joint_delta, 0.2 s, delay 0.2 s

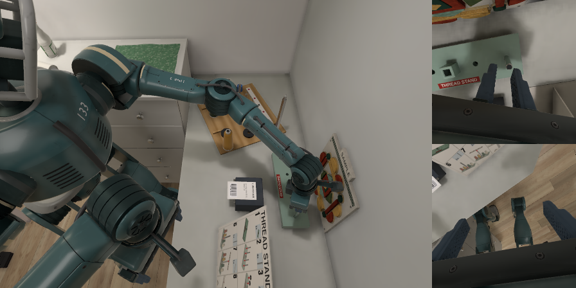R joints 111 32 -86 105 -69 99 -105, 399 -99 374, 0 0 -100, 0 -100 0, 110. L joints 81 19 -93 42 84 -71 26, 659 206 117, 17 0 -99, 1 -100 0, 22. Torso joints 280. Base. Camera 553 -143 858, -26 51 -82, 91 41 -4

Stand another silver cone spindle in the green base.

R497501498503497497501500 L535697479757495488561506 T503 B500500500
